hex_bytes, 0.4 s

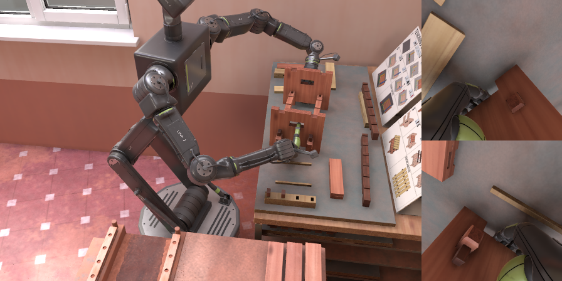R 290 1103 1294, 35 -5 94, 2 100 4, 91, tips 15 -7 124, 21 99 125, 4 99 125, -13 99 121, -28 95 107. L 384 1097 1584, -33 0 -94, -2 -100 0, 91, tips 15 3 124, 21 -102 125, 4 -102 125, -13 -102 122, -28 -97 106. Base. Camera 1972, -3 65 76, 100 4 0

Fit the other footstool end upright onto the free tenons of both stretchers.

7F880280280080080034B7F37F27FF80080080080080080080C7F18008027EC80A7FD80E8E38218177FB365800800800800800800800800800800800800800800800800800800
